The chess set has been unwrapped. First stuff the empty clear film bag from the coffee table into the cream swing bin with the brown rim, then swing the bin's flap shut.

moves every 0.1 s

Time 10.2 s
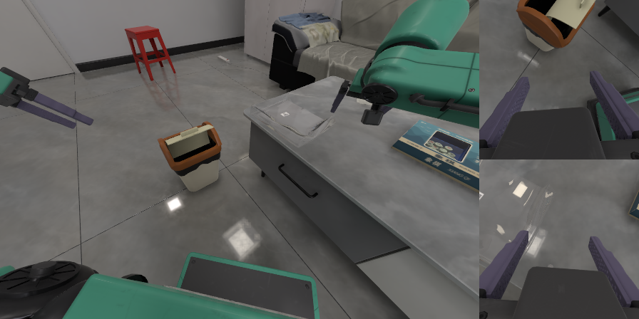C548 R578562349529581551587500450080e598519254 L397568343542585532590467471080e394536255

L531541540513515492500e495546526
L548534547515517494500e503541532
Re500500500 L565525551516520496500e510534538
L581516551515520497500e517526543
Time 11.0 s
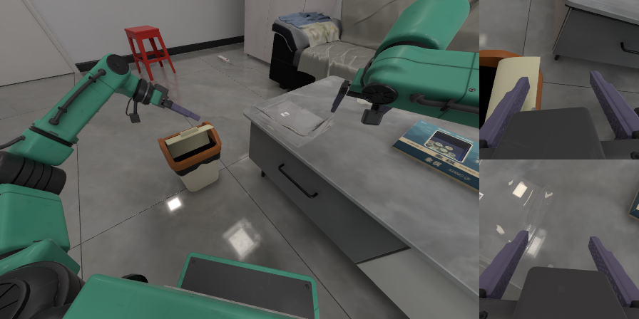C548 R578563349529581551587500450080e598519254 L466584379568568526561467428080e408558289

L605493510498505500500e542484538
L598490503500504503500e544480532
L587488498502503506500e544475526
L577489495503502507500e542472517
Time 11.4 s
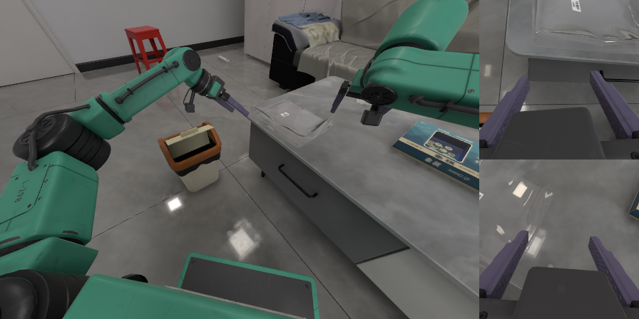C548 R578563349529581551587500450080e598519254 L506580380565573522558472423080e426549303

L565489494505501508500e540473512
L553489494507500508500e537473508
L543489495507499508500e533474502
L534490496507499507500e529477499
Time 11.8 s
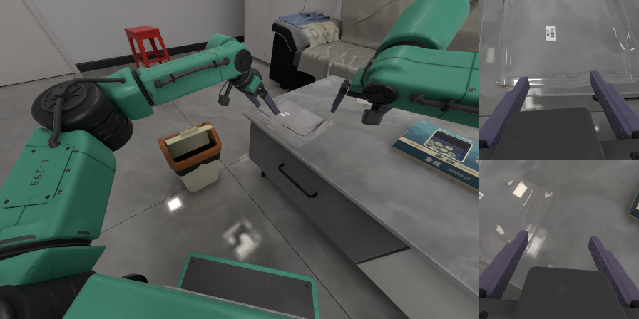C548 R578563349529581551587500450080e598519254 L528576378555578529560486421080e442537306

L527491497508499506500e524481498
L520492499507499505500e521484497
L515493499506499504500e516488497
L509494499504499503500e511492497
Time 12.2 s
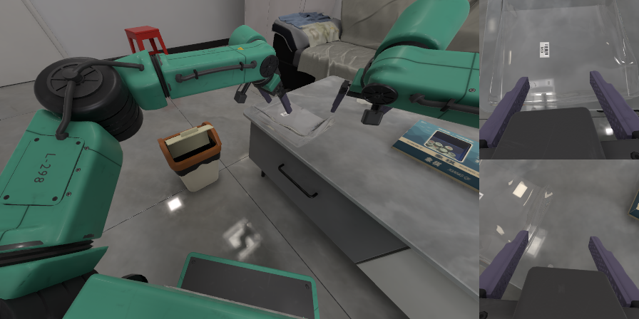C548 R578563349529581551587500450080e598519254 L536573378549579537561498421080e451530305

L505496499e507496498
L501498500501500500500
hold
hold
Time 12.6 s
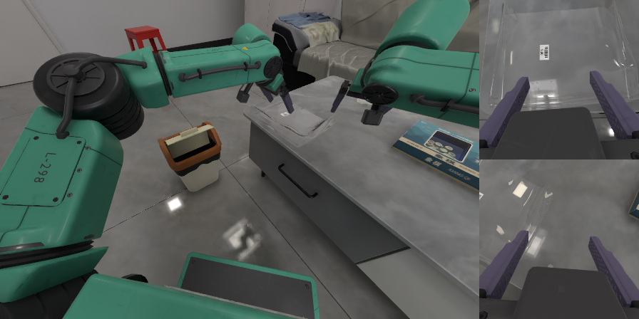C548 R578563349529581551587500450080e598519254 L537573378549579538562500421080e453529305

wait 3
L499499499
hold
hold
L500498499
hold
L500500499
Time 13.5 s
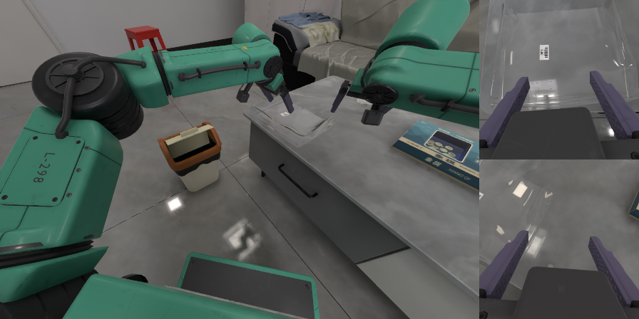C548 R578563349529581551587500450080e598519254 L537572378549579538562500421080e452529305

L501504501
L503508502
L506515504
L508521505
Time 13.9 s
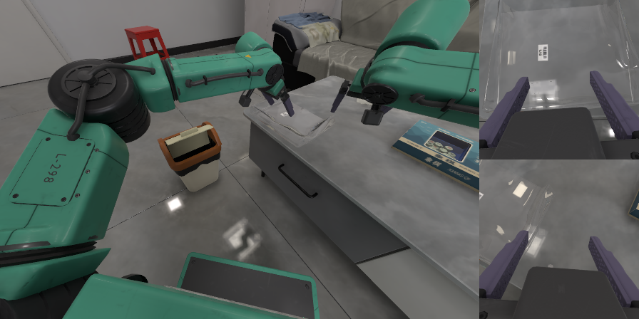C548 R578563349529581551587500450080e598519254 L539578379548579538562500421080e454531305

L507523504501500500500
L504522502
L501522501
L501521501
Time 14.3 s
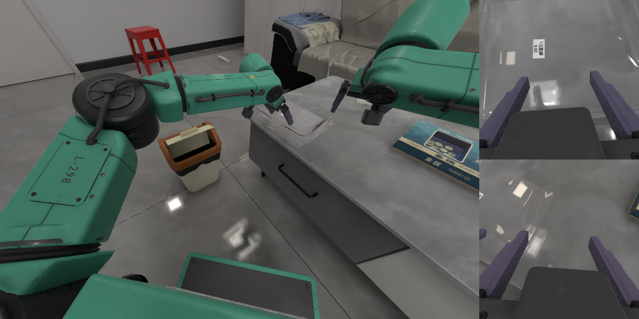C548 R578563349529581551587500450080e598519254 L540588380548579538561500421080e456536307

L500518500e502505501
L500512500
L500505499
hold
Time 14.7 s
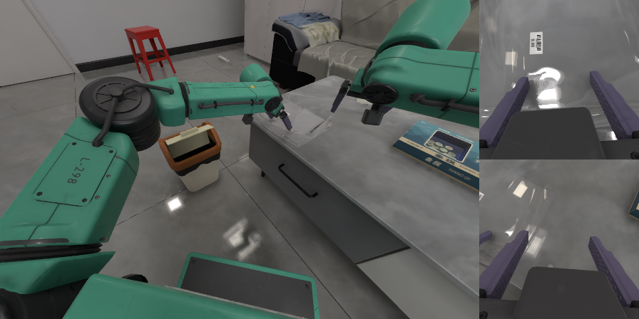C548 R578562349529581551587500450080e598519254 L541592381549579538561500421080e457537307

hold
L500501500500500500490
L500501500500500500490
L499500499500500500490
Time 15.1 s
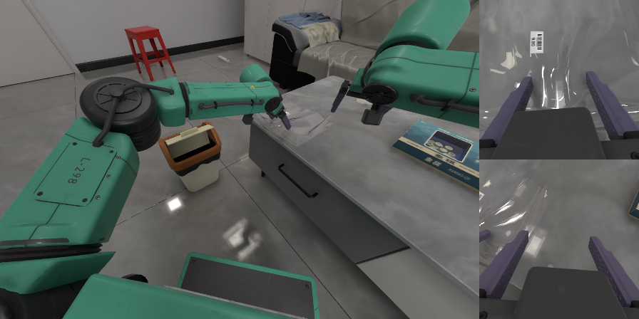C548 R578562349529581551587500450080e598519254 L541592381549578538561500421068e457537307

L499500499500500500490
L499500499500500500490
L500500500500500500490
L500500500500500500490
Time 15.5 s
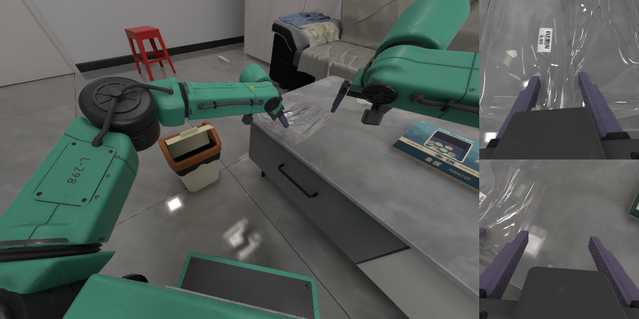C548 R578563349529581551587500450080e598519254 L541592381549578538561500421048e457537307

L500501499500500500490
L499500499500500500490
L499500499500500501490
L499500500499500501490
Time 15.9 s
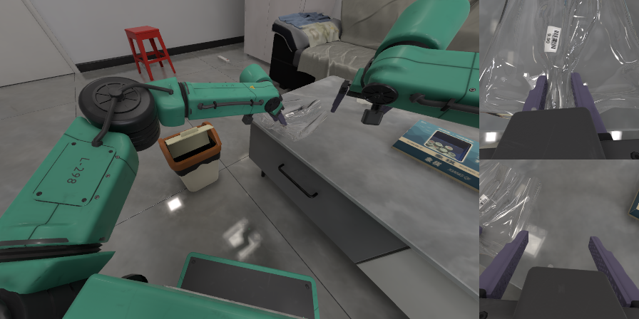C548 R578563349529581551587500450080e598519254 L541592381548579538561501421028e457537307

L500500500500500500490
L500501499500500500490
L499501499500500500490
L500500499500500500491
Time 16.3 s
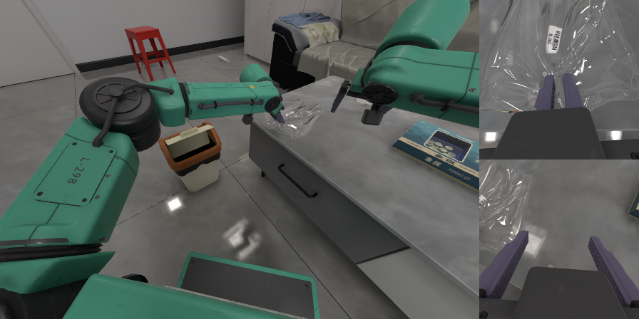C548 R578562349529581551587500450080e598519254 L541592381549579538561500421010e457537307

L500501499500500500494
L500501499500500500495
hold
hold
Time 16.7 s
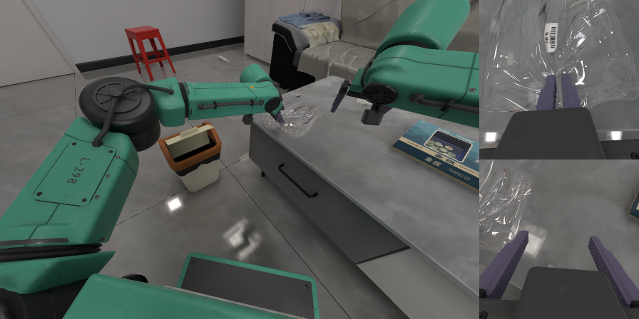C548 R578562349529581551587500450080e598519254 L541592381549578538561500421008e457537307

hold
hold
hold
hold
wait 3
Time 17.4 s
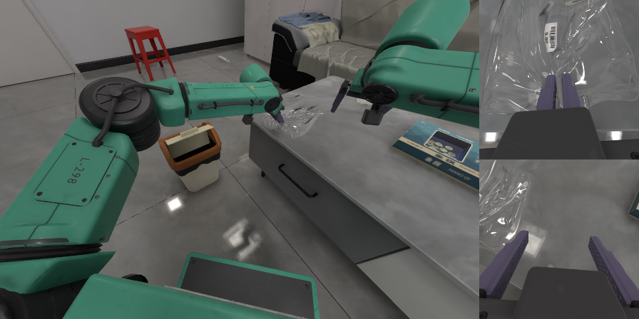C548 R578562349529581551587500450080e598519254 L541592381549578538561500421008e457537307

hold
hold
hold
L499494500
L499487500
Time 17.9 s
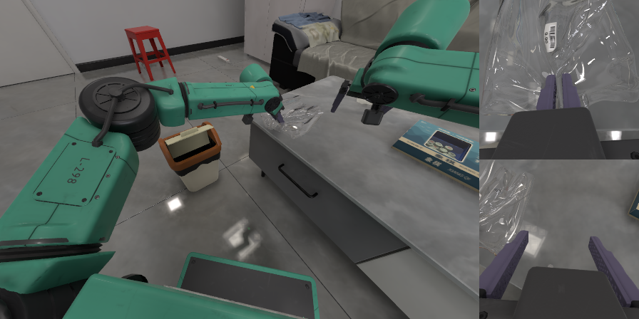C548 R578563349529581551587500450080e598519254 L541591381548579538561500421008e457537307

L498474500499499500500
L495465498498498500500
L488459495497494501500e497480493
L479458492495489501500e492475491
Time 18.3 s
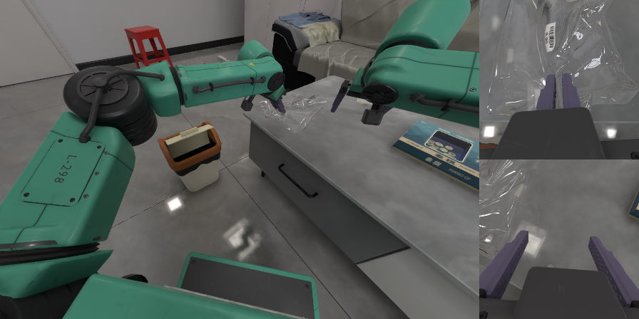C548 R578563349529581551587500450080e598519254 L538578380547580538565499424008e456531305

L472462488493486501500
L469470485492484501500
L468481483493483502500
L468491482493483503500
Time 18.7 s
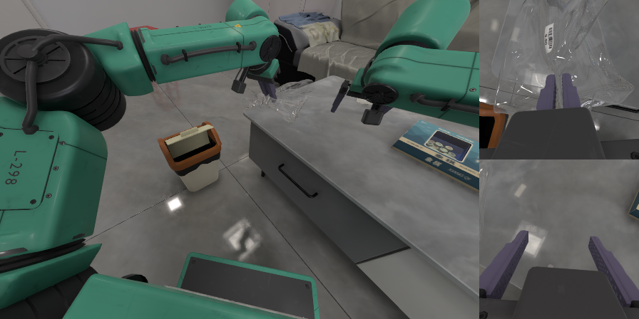C548 R578563349529581551587500450080e598519254 L526565374536584539580493441008e448522301

L468499481493483503500
L469504480493482503500e483488489
L469507480494482503500e484489489
L469507480494483503500e485491490
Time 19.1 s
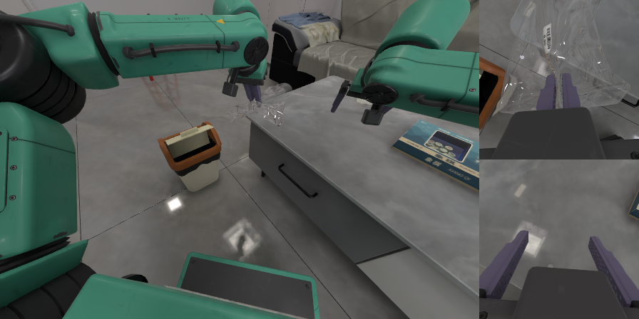C548 R578563349529581551587500450080e598519254 L513566366523589539593492464008e440517297

L469507480493483503500
L470506479493483503500
L470506479494483503500
L469507479494483504500
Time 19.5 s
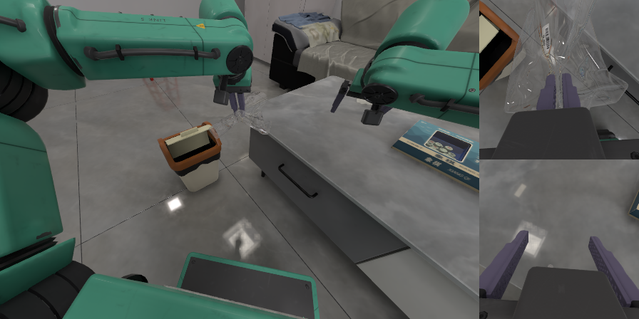C548 R578563349529581551587500450080e598519254 L500569358510593535599493488008e434515292

L470508480493483503500
L472510481493482502500e491497493
L474514484493482502500e493498494
L476517486493483501500
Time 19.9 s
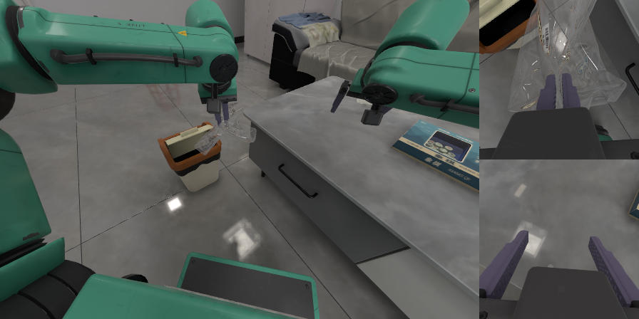C548 R578563349529581551587500450080e598519254 L488574350499596528599497514008e429514289

L479521489492484500500
L481524493492484499500
L484529496492484498500
L487532498492484498500
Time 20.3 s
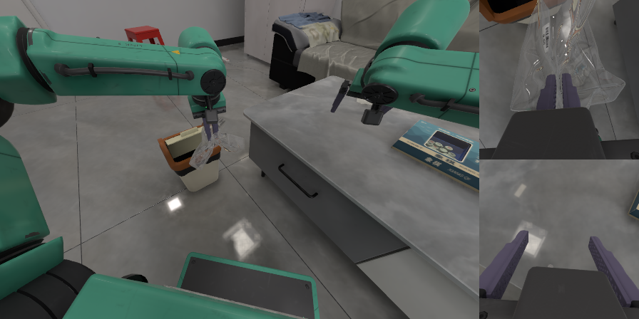C548 R578563349529581551587500450080e598519254 L480584347496599516593498537008e426517290

L489532500492484497500e496518511
L490531501493485497500
L491524501495488497500
L494516500497492498500
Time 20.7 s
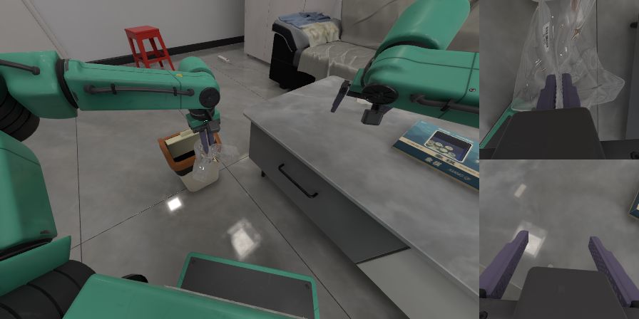C548 R578563349529581551587500450080e598519254 L476597347498600504583499556008e424523294

L497507500498496499500e499508504
hold
L500499500
hold
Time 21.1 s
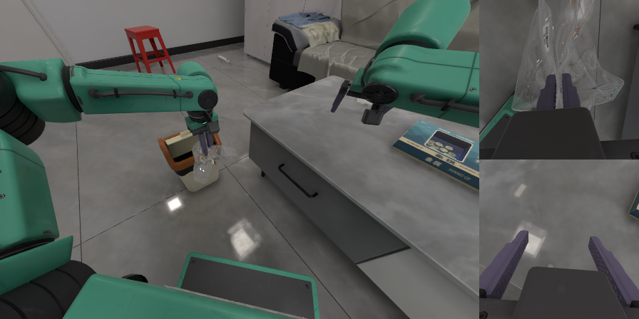C548 R578562349529581551587500450080e598519254 L475599347498600502581500559008e424525294

hold
hold
hold
hold
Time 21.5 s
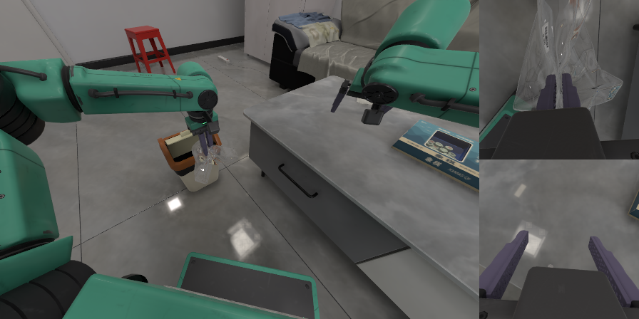C548 R578562349529581551587500450080e598519254 L475599347498600502581500559008e424525294

L496502504502500501500
L490505510504500503500
L482509518506499505500e497510504
L477513525509499506500e495515505
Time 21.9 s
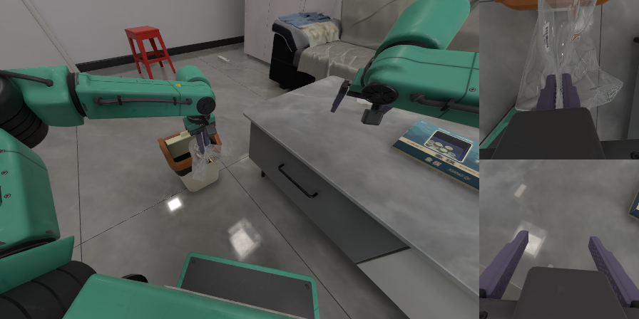C548 R578563349529581551587500450080e598519254 L470603353493599509580500559008e423527295

L476516527512500508500e494518505
L477517526514500510500e495519505
L480517524515500511500e496521506
L483517523516500512500e498521506
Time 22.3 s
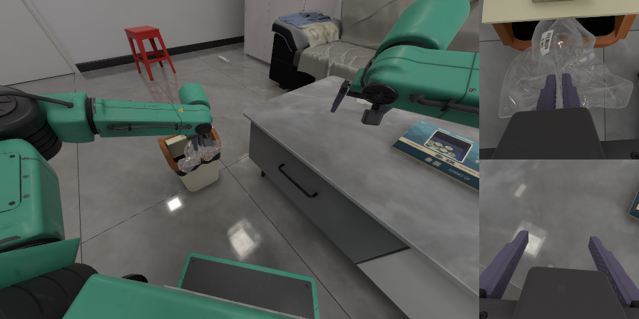C548 R578563349529581551587500450080e598519254 L461610364479594528580500559008e421535297

L484517523516500511500e500521506
L484518524516500511500e502524507
L483519524516500511500e501527506
L483520524516500511500e503528506
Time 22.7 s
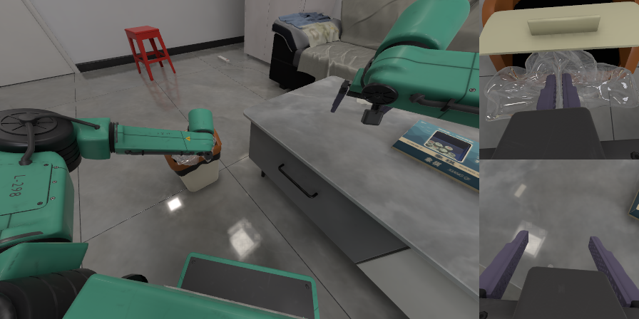C548 R578563349529581551587500450080e598519254 L453618374465581547580500560008e421545300

L483519523515500510500e504527505
Re499501502 L484518522514500510500e507525505
L485518521513500510500e508526503
L487518519513500509500e511526504
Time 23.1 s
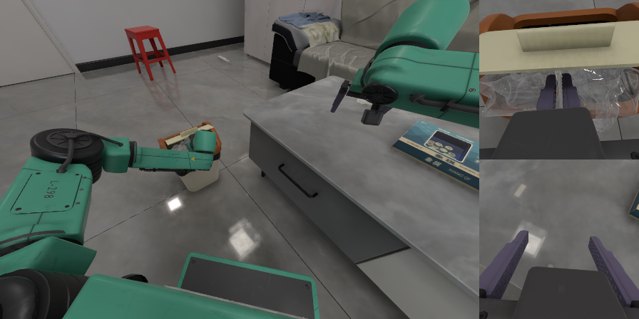C548 R578563349529581551587500450080e598519254 L447626384454564561580501560008e424556302

L488519516512500507500
L491519513510501506500
L493517510507501505500e509522501
L495513507505500504500e508519500
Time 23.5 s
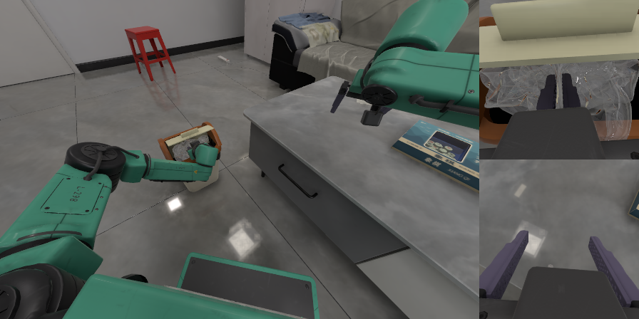C548 R578563349529581551587500450080e598519254 L443634389449552569581500559008e428565303

L497508503503500502500
hold
hold
hold
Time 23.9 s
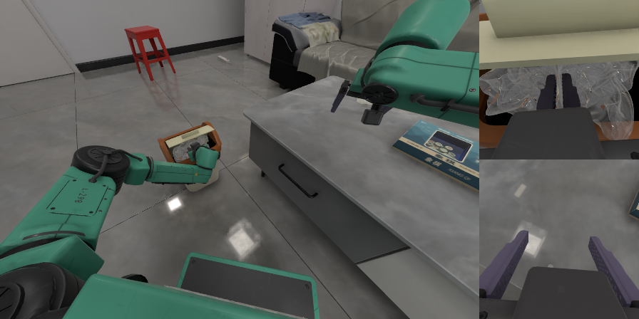C548 R578562349529581551587500450080e598519254 L443635390449550570581500559008e429567303

hold
hold
hold
hold
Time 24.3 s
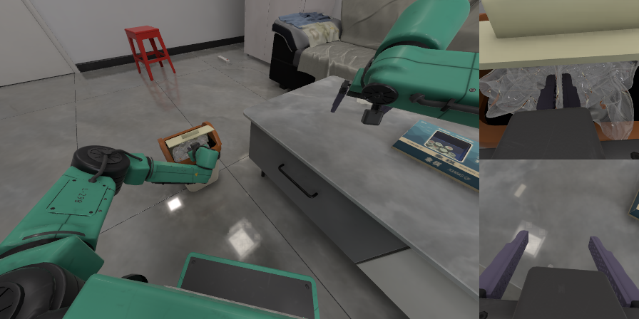C548 R578563349529581551587500450080e598519254 L443635390449550570581500559008e429567303

hold
hold
hold
hold
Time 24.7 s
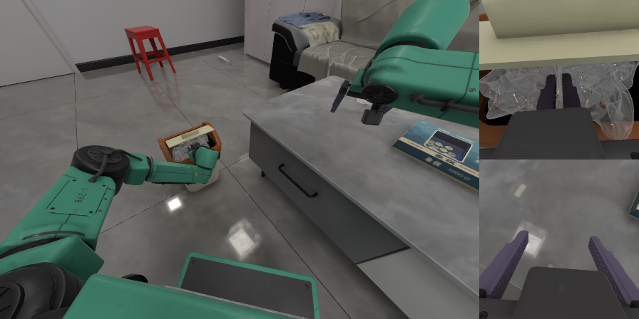C548 R578563349529581551587500450080e598519254 L443635390449550570581500559008e429567303

hold
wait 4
L499499500500500500537
hold
hold
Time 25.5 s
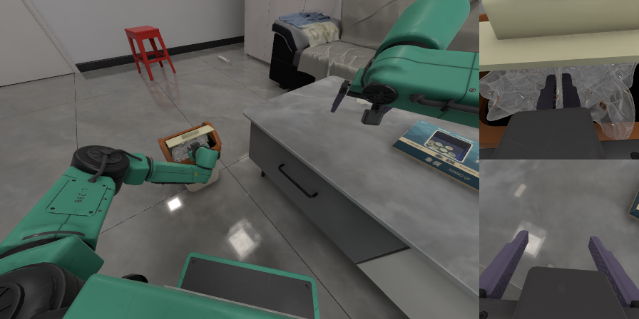C548 R578563349529581551587500450080e598519254 L443635390449550570581500559020e429567302

hold
hold
L503496496499500500500
L506492492498500498500
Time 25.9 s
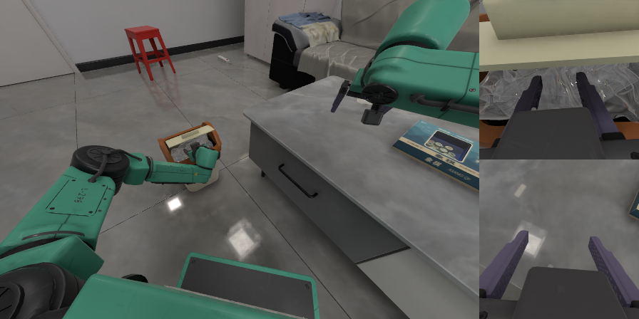C548 R578563349529581551587500450080e598519254 L443635389449550570581500559045e429567302

L509487486496500497500
L511484481494500496500
L514481478492500494500
L516479476490499493497
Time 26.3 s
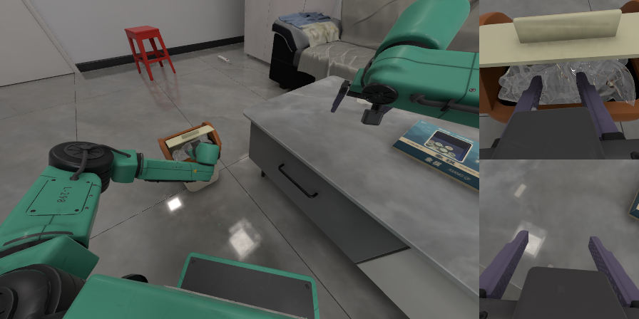C548 R578563349529581551587500450080e598519254 L448629382453559565581500559045e423562301

L517477474487499491500
L516474472485500490500
L505468473485500490500e483480491
L492461476487499491500e478478484
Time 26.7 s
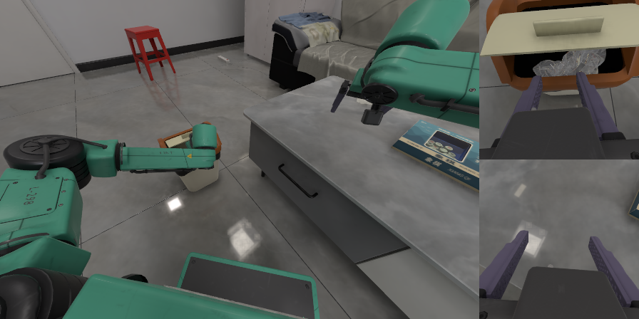C548 R578563349529581551587500450080e598519254 L453618371462576552581500559045e417555298

L479462487489499492500e477483482
L469470499491500494468e483489484
L466484512494500497500e490492490
L468496521e497498497
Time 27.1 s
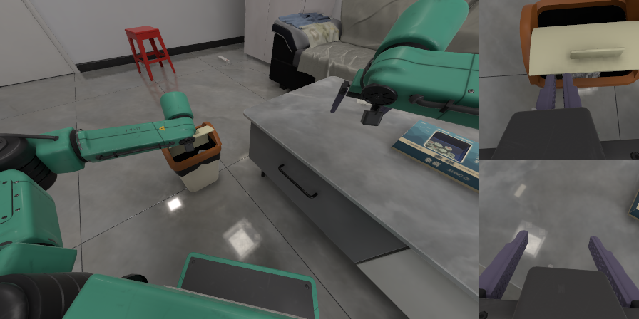C548 R578563349529581551587500450080e598519254 L442606370469585542581500559009e409550291

L475502522
L483503516
L491501509
hold
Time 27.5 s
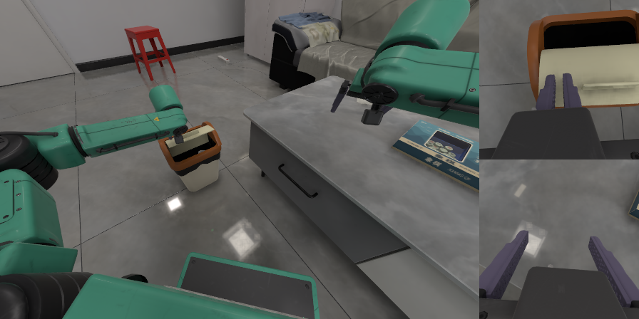C548 R578562349529581551587500450080e598519254 L434607377469586541581501559009e410550291

hold
hold
hold
L500504500499499499500
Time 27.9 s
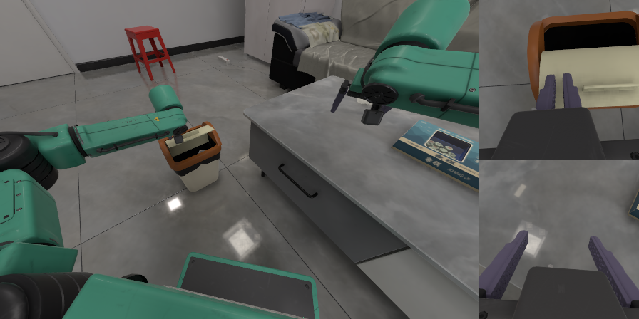C548 R578562349529581551587500450080e598519254 L434607377469586541581501559009e410550291

L500510501499499498500
L502516499499500498500
L503520497499500498500
L503522496499500499500
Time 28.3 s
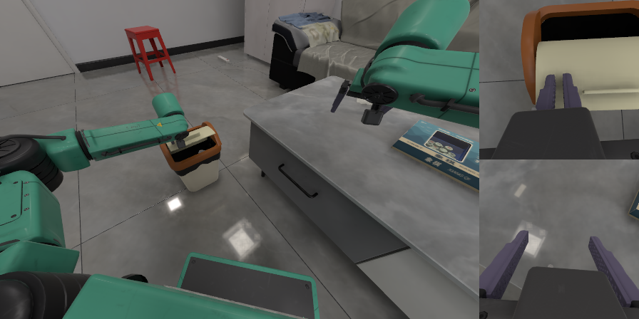C548 R578562349529581551587500450080e598519254 L435614377471587539580499560009e410552292

L503522496
L502520497
L501516498
L500511499
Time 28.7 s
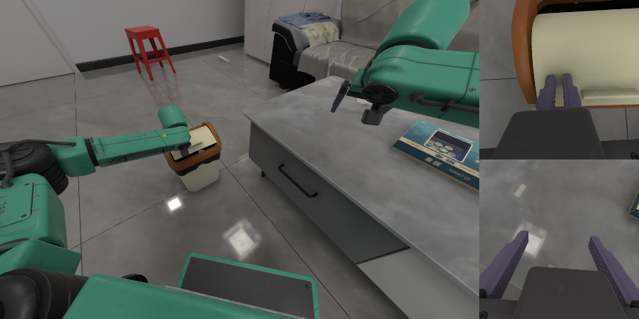C548 R578563349529581551587500450080e598519254 L435622376471587539580500560009e411555292

L500507500
L499505501
L499503501
L499502501
